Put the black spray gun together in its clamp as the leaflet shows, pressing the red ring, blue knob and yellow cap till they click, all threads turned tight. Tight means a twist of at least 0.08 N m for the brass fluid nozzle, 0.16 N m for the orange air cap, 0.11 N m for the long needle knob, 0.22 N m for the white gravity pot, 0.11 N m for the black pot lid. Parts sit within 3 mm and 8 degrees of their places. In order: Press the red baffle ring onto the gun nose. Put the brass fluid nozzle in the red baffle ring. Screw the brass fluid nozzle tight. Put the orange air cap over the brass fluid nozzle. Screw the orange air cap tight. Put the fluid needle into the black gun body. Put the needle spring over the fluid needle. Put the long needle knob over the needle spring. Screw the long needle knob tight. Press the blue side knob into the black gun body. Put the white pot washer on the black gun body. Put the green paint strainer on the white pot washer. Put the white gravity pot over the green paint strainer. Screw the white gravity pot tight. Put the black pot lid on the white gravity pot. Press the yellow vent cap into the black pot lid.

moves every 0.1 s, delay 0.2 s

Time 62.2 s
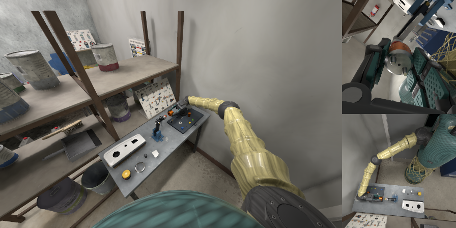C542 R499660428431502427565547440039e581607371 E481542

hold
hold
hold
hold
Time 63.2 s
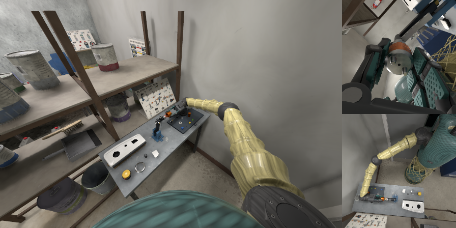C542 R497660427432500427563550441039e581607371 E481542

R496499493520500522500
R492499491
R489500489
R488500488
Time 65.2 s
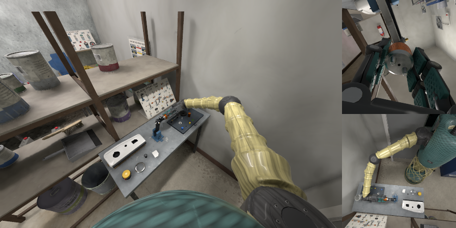C542 R491660420431499428548424456039e579596373 E481542

R497500498462499459500
R498500498461499459500
R498500498461499459500e487489504
R498500498461499460500
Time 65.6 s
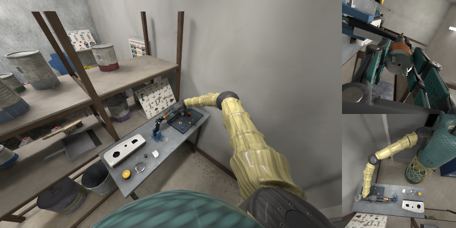C542 R491661420431499428492401508039e575590375 E481542

R498500498461499460500
R498500498461499460500
R498500498461499460500
R499500498461499459500
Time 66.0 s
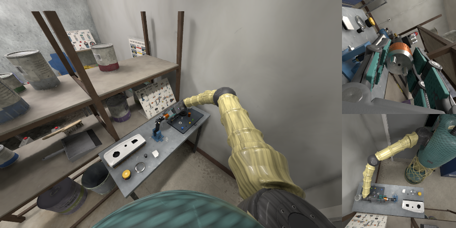C542 R491660420431499428442441556039e569585377 E481542

R499500498461499459500
R499500498462499459500
R499500499462499459500
R499500499462499459500
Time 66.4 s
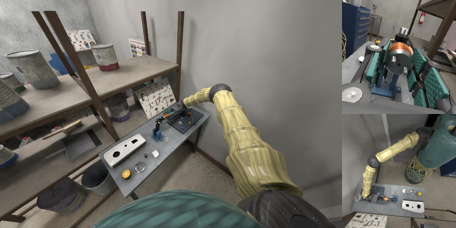C542 R491660420431499428429519568039e562580378 E481542

R500499499461499459500
R500499499461499459500
R500499500462499460500
R500499500462499460500
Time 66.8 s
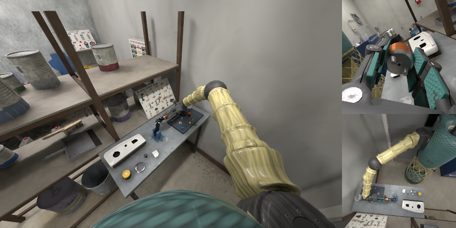C542 R491660420431500428463586535039e555577378 E481542

R500499500461499460500
R500499500462499460500
R500499501463499461500
R500499501469500467500
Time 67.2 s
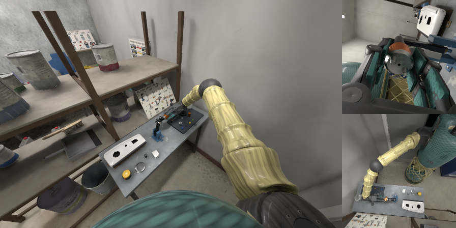C542 R491660420431500427520596481039e548575378 E481542

R500499501477500476500
R501499501487500487500
hold
hold
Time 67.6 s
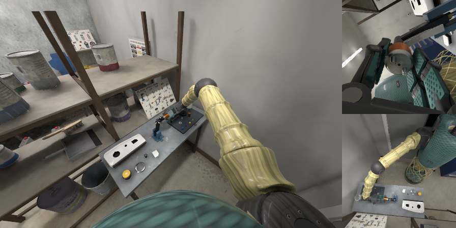C542 R491660420431500427552570451039e543574378 E481542

hold
R501500501500500500513
hold
hold
hold
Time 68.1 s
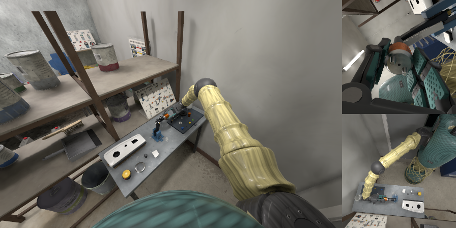C542 R491660420431500427553569450047e543575378 E481542

R498499499509500510500
R498500498524500525500
R499500498534500536500
R500500499538500540500
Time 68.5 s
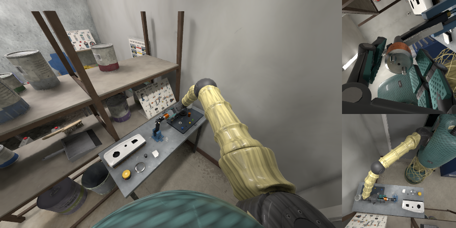C542 R491660420431500427539584463052e545575378 E481542

R500500500538500540500
R500499500538500540500
R499499499538500540500
R500500499538500540500
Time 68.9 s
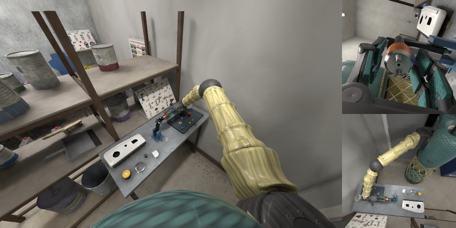C542 R491660420432500427489599510052e552577378 E481542

R500500500537500540500
R500500500537500540500
R500499500538501540500
R500499500538501540500
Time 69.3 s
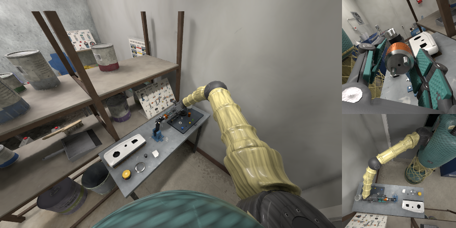C542 R491660420432499427439556556052e560580378 E481542

R500500499538500540500
R499500499538500539500
R499499500538500540500
R500499500537500540500
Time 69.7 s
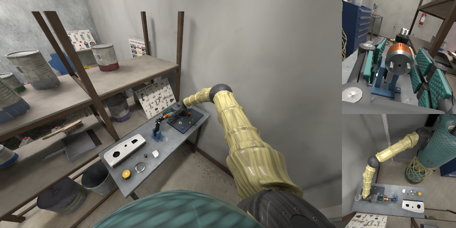C542 R491660420432500427429477567052e567583377 E481542

R500500500537500540500
R500500500538500540500
R500500499538501540500
R500499499537501540500
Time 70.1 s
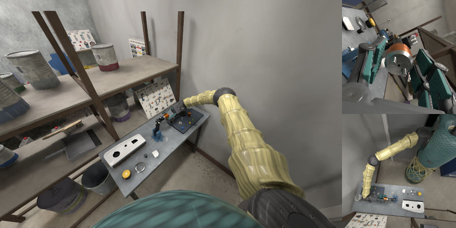C542 R491660420432499427464413534052e573589376 E481542

R499500499538500540500
R499500500538500540500
R499500500538500539500
R500499500538501540500
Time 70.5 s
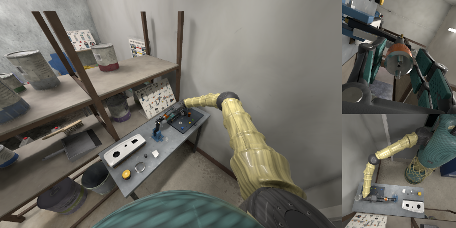C542 R491660420432500427523405479052e578594374 E481542

R500499499537500540500
R500499499537500540500
R499500500537500540500
R500500500538500540500
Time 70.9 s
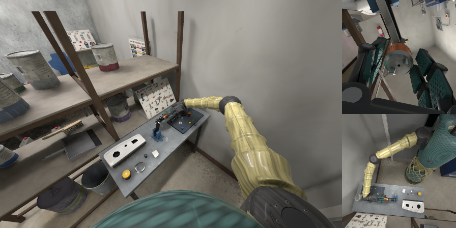C542 R491660420432500427566458438052e582600372 E481542

R500500499538501540500
R500499499537501540500
R499499499534500536500
R499500500527500529500
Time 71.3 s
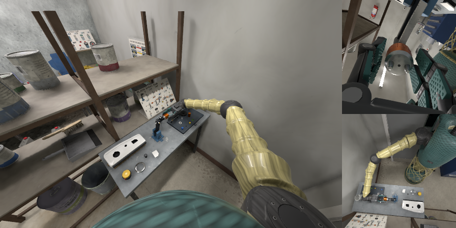C542 R491660420431500427567538436052e585606370 E481542

R499499500518500519475
hold
hold
hold
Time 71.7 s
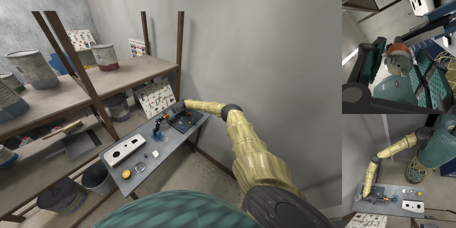C542 R491660420432500427545578457047e586609369 E481542

R500500500500500500500
hold
R500500500491500491500
R499500499476500475500e499494501
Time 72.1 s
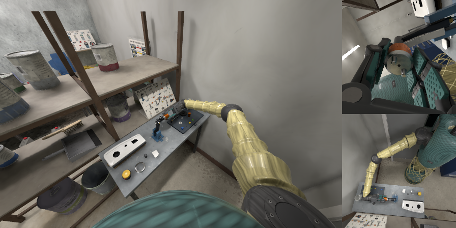C542 R491660420432500427546577456039e586609369 E481542

R499500499466500464500
R499500499463500460500
R499500499462500460500
R499500499462500460500
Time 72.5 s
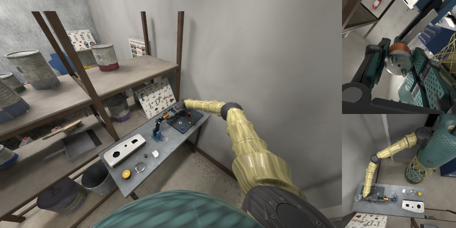C542 R491660420432499427570526434039e584605370 E481542

R500500499463500460500
R500500499463500460500
R500500499462500460500
R499500499462499459500
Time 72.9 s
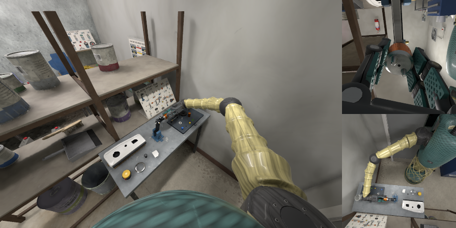C542 R491660420431499427562447442039e581598373 E481542

R499500499462499459500
R499500499463499460500
R500500499463499460500
R500500499462499460500e489489503
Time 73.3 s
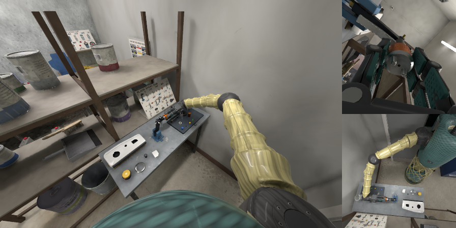C542 R491660420431499428513402488039e577592375 E481542

R500500499462499460500
R500500499462499460500
R500500499462499460500
R500500499462499460500
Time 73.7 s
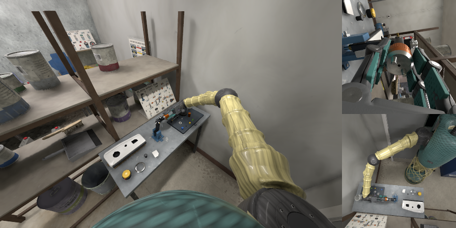C542 R491660420431500428457420542039e572586376 E481542

R500500499462499461500
R500500499462499461500
R500500499462499460500
R500500499462499460500
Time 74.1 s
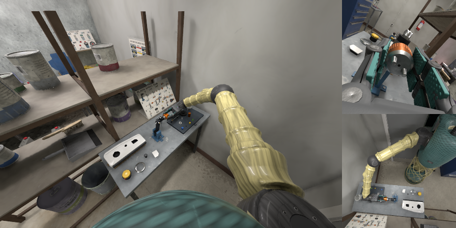C542 R491660420431499428428490569039e565582377 E481542

R500500499462499460500
R500500499462499460500
R500500499463499460500
R500500499463499460500
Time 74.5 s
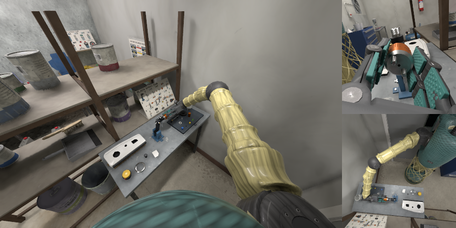C542 R491660420431499428446567551039e558578378 E481542

R500500499462499460500
R500500499462499460500
R500500499462499460500
R500500499462499460500
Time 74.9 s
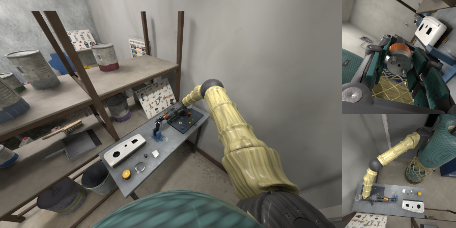C542 R491660420431500428505600494039e550575378 E481542

R500500500466499464500
R500500500473499472500
R500500500482499482500
R500500500492499491500
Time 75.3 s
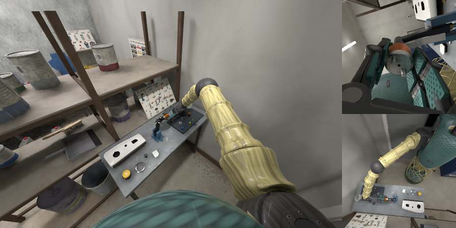C542 R491660420431500427546577456039e544574378 E481542

hold
R500500500500500500500
hold
hold
R500500500500500501513
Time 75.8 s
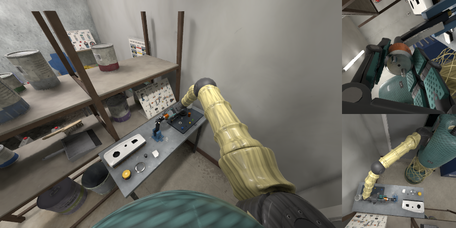C542 R490660420431500427552569450039e543574378 E481542

hold
hold
hold
R499499499509500508500
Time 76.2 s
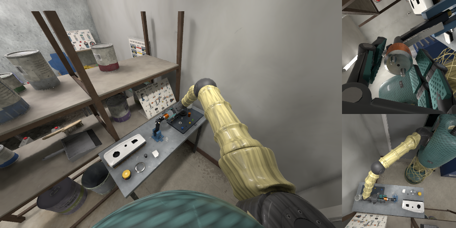C542 R491660420431499427552570450052e543575378 E481542

R499499499523500524500
R500500499533500535500
R501500500537500539500
R500499500537500539500
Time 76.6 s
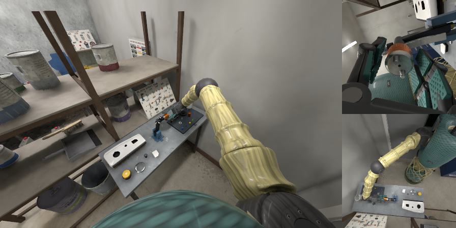C542 R490660420431499427526593474052e547575378 E481542

R500499500537500539500
R499500500537500539500
R500500500537500539500
R500500499537501539500
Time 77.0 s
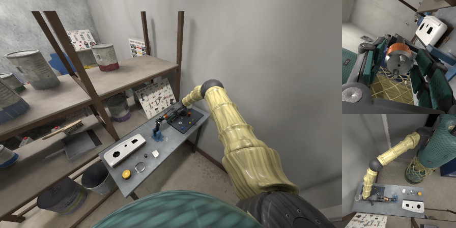C542 R490660420432499427469591528052e554577378 E481542

R500499500537501539500
R500499500537500539500
R499500500537500539500
R499500499537500539500
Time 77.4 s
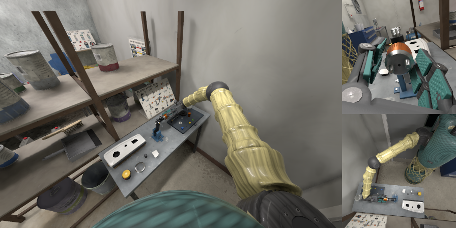C542 R490660420432500427431533565052e561580378 E481542

R500500499537500539500
R500499500537500539500
R500499500537500539500
R500499500537500539500
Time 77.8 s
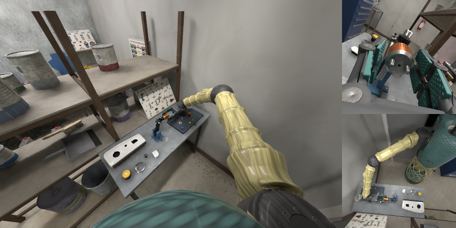C542 R490660420432500427435454561052e568584377 E481542

R500499500536500539500
R499500499536500539500
R499500499537501539500
R499499500537501539500
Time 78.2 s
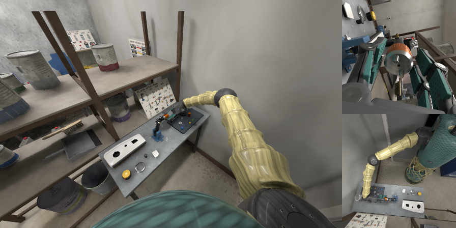C542 R490660420432500427479404520052e574589375 E481542

R500500500537500539500
R500500500537500539500
R500500499536500539500
R500499500536500539500
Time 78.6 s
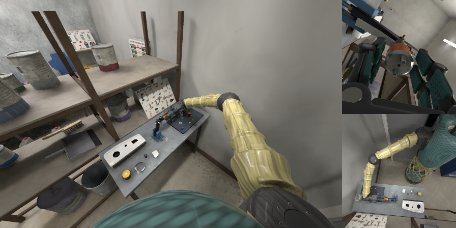C542 R490660420432500427536413466052e579595374 E481542

R500499500537500539500
R499499499537500539500
R499500499537500539500
R500500499536501539500
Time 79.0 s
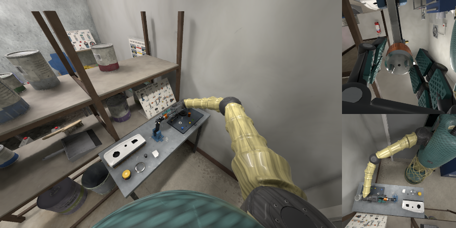C542 R490660420432500427571475434052e582600372 E481542

R500500500537501539500
R499500500537500539500
R499499500537500539500
R499500499530500533500
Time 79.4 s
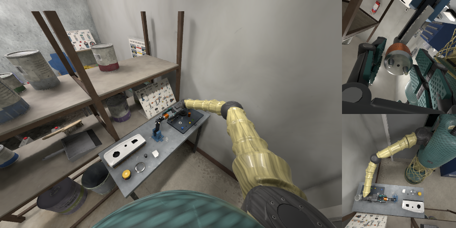C542 R490660420432500427562553442052e585606370 E481542

R500499499519500521500e505516494
R499499499512500512500e506525491
R499500499509500510500e505536486
R500500500508500509475e502540484
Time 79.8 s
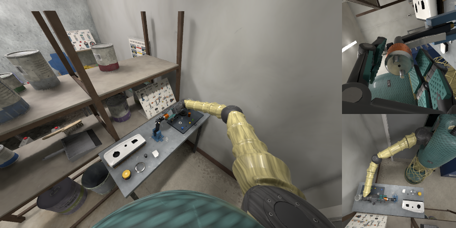C542 R490660420432500427535588467052e587614367 E481542

hold
R500500500501501502500
R499499499
R499499499497500498500
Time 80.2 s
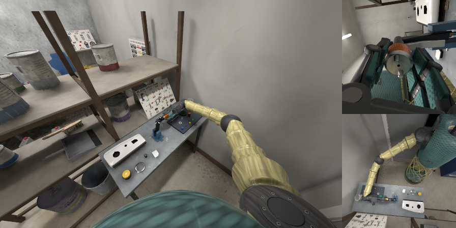C542 R490660420432500427529592473039e588624363 E481542

R499500499484500484500e500497501
R499499499470500468500
R500499499463500461500
R500499499462500460500
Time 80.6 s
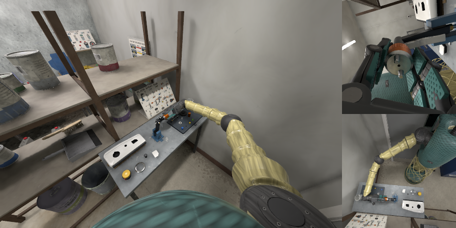C542 R490660420432500427549574454039e588622364 E481542

R500499499462500460500e499488505
R499499499462500460500
R499499499462500460500
R499499499462500460500
